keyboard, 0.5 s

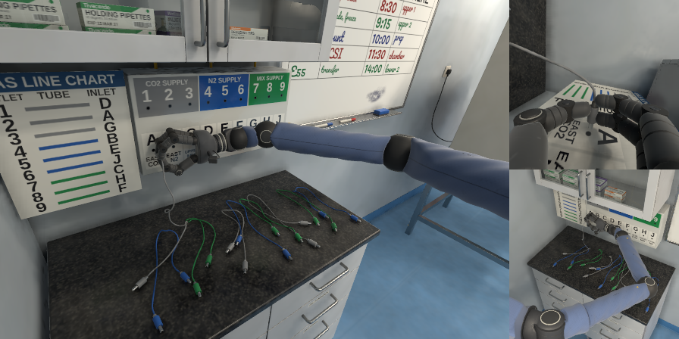R -257 343 683, -86 8 -51, 0 -99 -15, 6, tips 0 -16 159, 15 11 160, -15 13 160. Base. Camera 644, 3 47 88, 100 -7 0

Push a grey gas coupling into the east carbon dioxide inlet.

> x6
